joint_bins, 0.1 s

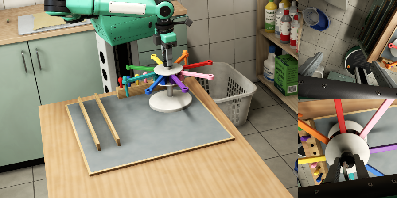R joints 113 24 -108 101 -71 78 169, 552 -54 1048, 0 0 -100, 99 -12 0, 31. L joints 131 52 -109 91 -65 104 -142, 568 348 1238, 0 0 -100, 0 -100 0, 110. Torso joints 624. Base. Camera 2109 -819 1794, -81 35 -46, 44 89 -9

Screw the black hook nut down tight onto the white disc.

128 128 128 128 128 128 129 108 128 128 128 128 128 128 128 255 128 128 128 128
